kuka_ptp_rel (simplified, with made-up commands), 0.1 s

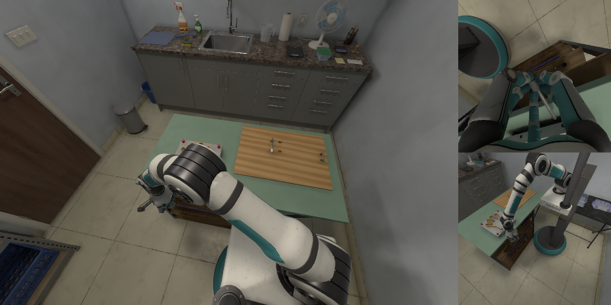R joints -72 55 86 6 40 61, 226 568 852, -7 0 -100, 99 12 -7, 18, tips 0 -17 145, 13 -3 145, 11 11 144, -13 14 144, -13 -5 147. Torso joints 763. Base. Head 12 54. Camera 12 205 1699, 57 11 -81, 20 -98 0

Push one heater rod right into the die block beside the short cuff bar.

PTP_REL {A1 0.54, A2 0.43, A3 -0.90, A4 0.10, A5 0.66, A6 -1.09}
GRIP(3.3)
